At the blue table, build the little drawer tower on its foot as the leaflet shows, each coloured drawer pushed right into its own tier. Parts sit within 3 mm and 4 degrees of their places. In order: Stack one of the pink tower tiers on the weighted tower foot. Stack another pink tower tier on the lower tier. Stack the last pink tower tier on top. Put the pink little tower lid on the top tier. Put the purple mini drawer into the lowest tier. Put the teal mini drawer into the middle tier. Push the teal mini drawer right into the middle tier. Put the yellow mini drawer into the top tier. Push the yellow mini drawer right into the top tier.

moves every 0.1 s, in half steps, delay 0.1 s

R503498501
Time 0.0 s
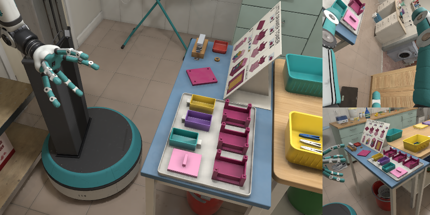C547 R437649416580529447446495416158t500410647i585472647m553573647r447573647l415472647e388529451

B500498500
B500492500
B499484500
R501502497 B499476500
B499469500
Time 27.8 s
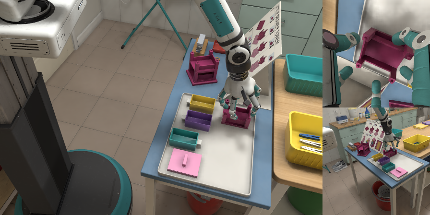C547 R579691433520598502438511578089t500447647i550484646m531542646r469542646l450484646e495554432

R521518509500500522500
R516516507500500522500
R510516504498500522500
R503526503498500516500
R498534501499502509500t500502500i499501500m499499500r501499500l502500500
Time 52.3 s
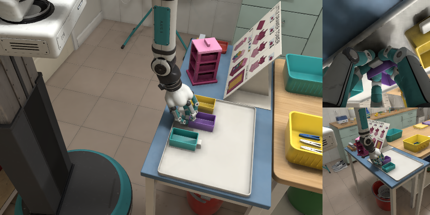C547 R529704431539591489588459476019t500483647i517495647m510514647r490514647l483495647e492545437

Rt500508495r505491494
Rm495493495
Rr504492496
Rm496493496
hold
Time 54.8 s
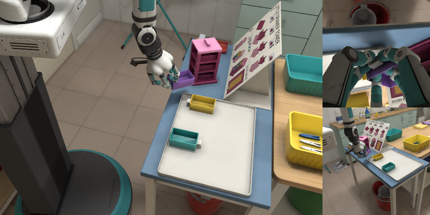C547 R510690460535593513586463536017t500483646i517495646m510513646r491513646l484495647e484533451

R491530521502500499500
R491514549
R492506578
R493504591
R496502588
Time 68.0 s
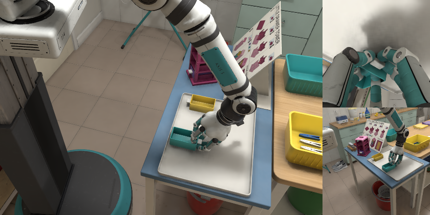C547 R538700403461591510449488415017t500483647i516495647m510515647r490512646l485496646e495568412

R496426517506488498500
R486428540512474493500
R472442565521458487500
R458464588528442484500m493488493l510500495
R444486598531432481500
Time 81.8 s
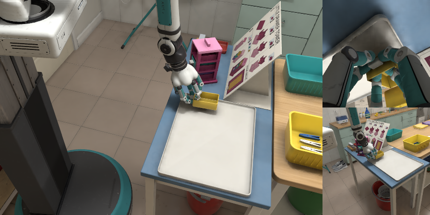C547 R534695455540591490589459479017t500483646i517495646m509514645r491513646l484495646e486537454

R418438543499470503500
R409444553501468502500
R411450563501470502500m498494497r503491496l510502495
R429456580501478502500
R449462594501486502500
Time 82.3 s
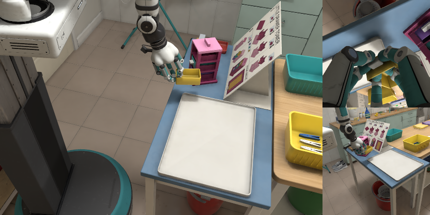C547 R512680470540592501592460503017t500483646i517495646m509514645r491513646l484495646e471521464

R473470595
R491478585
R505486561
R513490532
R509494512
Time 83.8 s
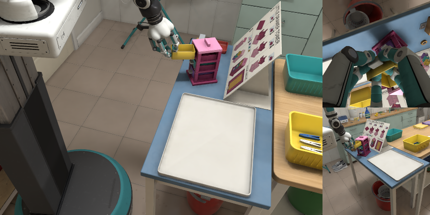C547 R513673494539592503592461507017t500483646i517495646m510514646r491513646l484495646e463519474

R512498491500488500500
R513498484500486500500i488501494r502492496
R513498484500484500500
R506498489
hold
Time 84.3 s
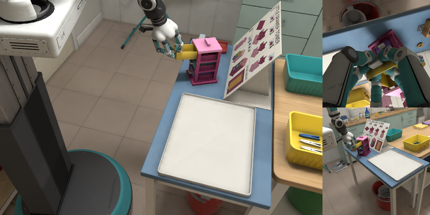C547 R516673492538592507591461517017t500483646i517495646m510514646r491513646l484494646e466519470

hold
R510498498502496499500
R525500497502492499500
R534500499
R538500504500498500500
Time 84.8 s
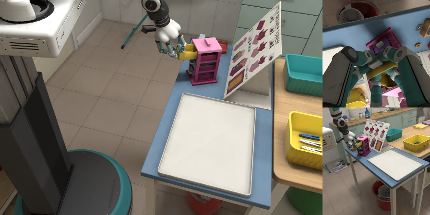C547 R520674492538592509590461520017t500483646i517495646m510514646r491513646l484494646e468520468

R535498506
R523498504t500506497i491501496m500495498r501494497l508502496
R511498500t500502499i497500499m500498499r500498499l503501499
Rt500499500i501500500m500501500r500501500l499500500
hold
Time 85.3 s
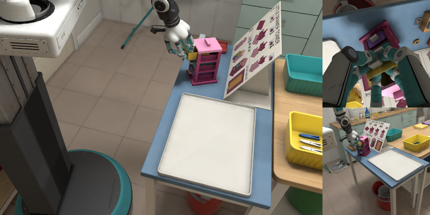C547 R527674494538592509590461521019t500482647i518494647m510514646r490514647l483494647e470522468

Rt500499500m501501500r499500500
R497498499i501499500r499500500l499499500
Rt500497500i503499500m502502500r497502500l497499500
Ri503499499l497498499
Ri502499500l498499500
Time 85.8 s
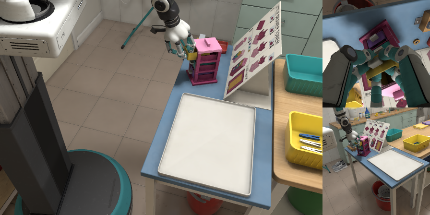C547 R527674494538592509590461521024t500480647i520494646m511516646r489515647l481494647e470522468

Rr499502500
R497496497l499500500
R497482497
R497472497t500499500
R489476494500500496500m501501500
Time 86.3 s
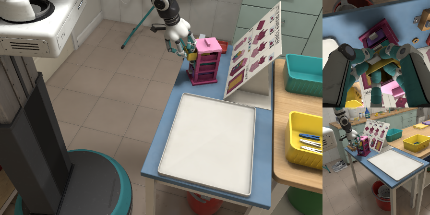C547 R527671494538592509590461521027t500478647i522493647m512517646r487518647l479493646e468519467

R482488492501500491500t500502500i499501500m500500501r501498500l501501500
R474496493503500486500t500505500i495502500m498497501r503496500l504502501
R467502494503500481500t500505500r503496500l507503500
R461512494504500479500t500506500i495501500m497495500r503495500l505502500
R465524493506500478500t500505500i495501500m497495500r503496500l506502500
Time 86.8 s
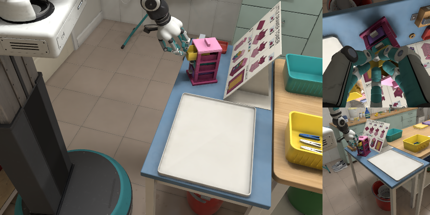C547 R520670492551586511583448520019t500483647i517495647m510515647r490514647l484495647e466519470

R488528498505500485500t500502500i497501500m498497500r501498500l502500500
R516524502t500504498i494502497m496495497r504495497l506502497
R532514505t500501500i498501500m499498500r501499500l502500500
R536502505
R530496505i500500501m500500501
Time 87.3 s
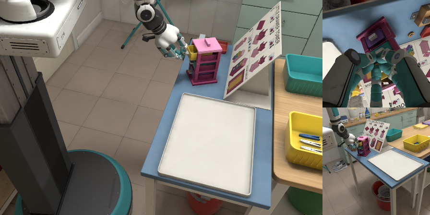C547 R525676493556582513580443519010t500487647i513496647m508510647r492511647l488496647e470525472

R520498503
R515498500
R512498502
R504498500
hold
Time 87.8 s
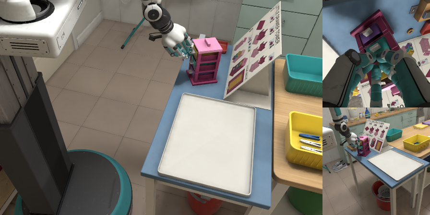C547 R529676494556582513580443519010t500487647i513496647m508510647r492510647l488496647e471526472

hold
R487496494
R471492492t500499500i501500500m501502500r499501500l499500500
R442486489t500496500i504499500m503504500r497504500l496499500
R419482487t500492500i507498500m505507500r495506500l492498500
R413478483t500490500i510497500m506508500r494509500l490497500
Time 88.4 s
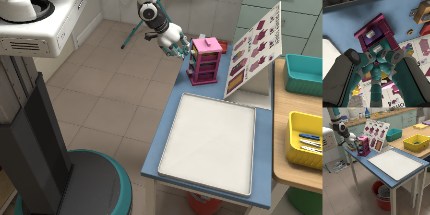C547 R520674493556582513580443519015t500484647i515495647m509512647r491512647l486495647e467522473

R417476481t500489500i511496500m507509500r493509500l489496500
R439482483t500489500i511496500m507510500r493510500l488496500
R463490487t500489500i511496500m507510500r493510500l488496500
R482494492t500489500i512496500m507510500r493510500l488496500
Rt500489500i512496500m507510500r493510500l489496500
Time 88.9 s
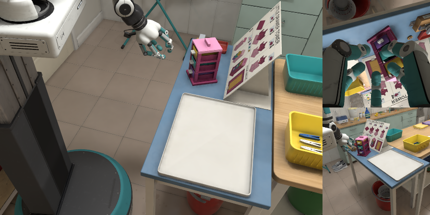C547 R504669489556582513580443519049t500467647i530490646m519526647r481526647l470490647e461517474

Rt500492500i509497500r495508500l491497500
Rm503505500
hold
hold
hold
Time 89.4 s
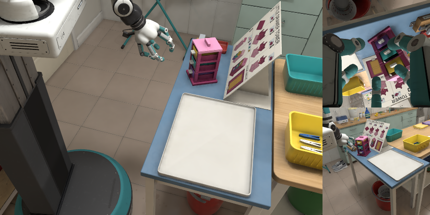C547 R504669489556582513580443519069t500458647i541487646m525535647r475535647l459486647e461517474

hold
hold
hold
hold
hold
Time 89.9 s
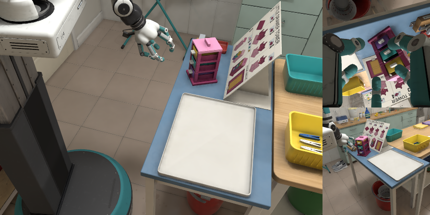C547 R504669489556582513580443519070t500458647i541487646m525535647r475535647l459486647e461517474

hold
hold
hold
hold
hold
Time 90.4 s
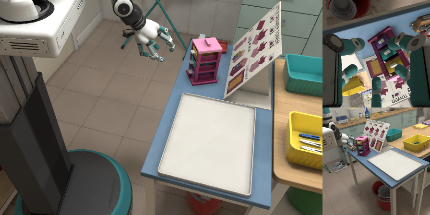C547 R504669489556582513580443519070t500458647i541487646m525535647r475535647l459486647e461517474

done
